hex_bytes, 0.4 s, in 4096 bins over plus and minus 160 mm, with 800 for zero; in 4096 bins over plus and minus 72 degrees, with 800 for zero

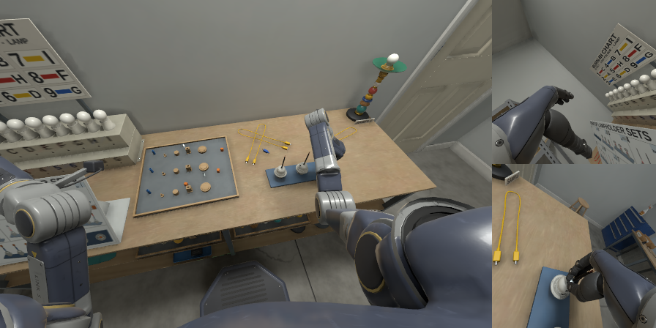R 364 609 481, 0 100 -1, 99 0 -15, 0, tips 15 40 123, 24 53 125, 6 54 125, -10 43 56, -22 42 51. L -520 319 194, -76 62 19, 54 77 -36, 96, tips 15 12 123, 21 -106 124, 4 -106 125, -13 -107 122, -28 -104 102. Base. Head -11 54. Camera 711, 0 81 59, 100 0 0

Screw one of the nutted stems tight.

7F38058068087FE43EDAE7F574383380E89381D80C88E8238027E18688037E186D800800800800800800000800800800800800800800800800800800800800800800800800800800800
